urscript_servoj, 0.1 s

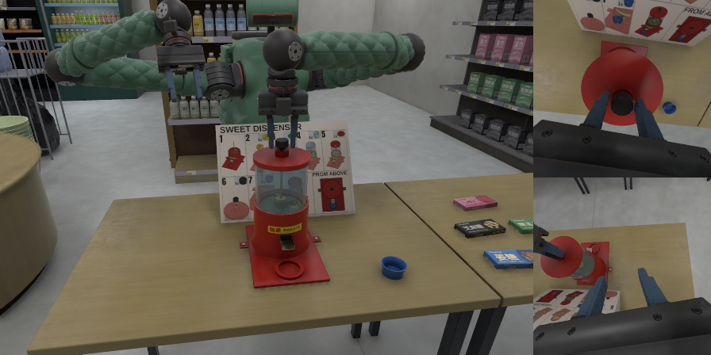R joints 131 77 -106 124 -94 81 46, 664 -430 393, 57 1 -82, 2 -100 0, 50. L joints 105 4 -91 76 -76 93 -124, 791 -229 291, 0 0 -100, 28 96 0, 41. Torso joints 543. Camera 1517 -506 556, -86 28 -42, 31 95 -1
servoj([2.2894, 1.3488, -1.8434, 2.1708, -1.6469, 1.4116, 0.8032]) # right
rq_move(139) # right
servoj([1.8266, 0.0648, -1.5924, 1.3248, -1.3330, 1.6216, -2.1656]) # left
rq_move(161) # left
set_torso([0.543])

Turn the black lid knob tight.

servoj([1.8540, 0.0623, -1.6316, 1.3244, -1.2960, 1.5958, -1.6923]) # left
